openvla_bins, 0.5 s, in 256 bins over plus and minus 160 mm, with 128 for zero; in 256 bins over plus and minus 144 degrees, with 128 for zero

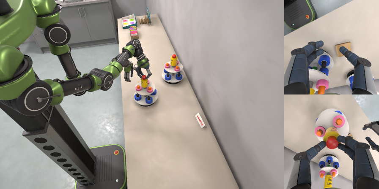R 15 -130 1208, 7 68 73, -80 -40 45, 28, tips 0 -23 144, 12 23 146, -12 22 146. L -99 -136 1383, 7 68 73, 36 -70 62, 41, tips 0 30 146, 12 -29 147, -12 -28 146. Base. Camera 1044, -7 -68 -73

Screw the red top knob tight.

128 128 128 129 135 135 17 128 140 124 128 118 125 128 118 125 128 128 128 128 128 128 82 128 128 128 128 128 128 128 128 128 128 128 128
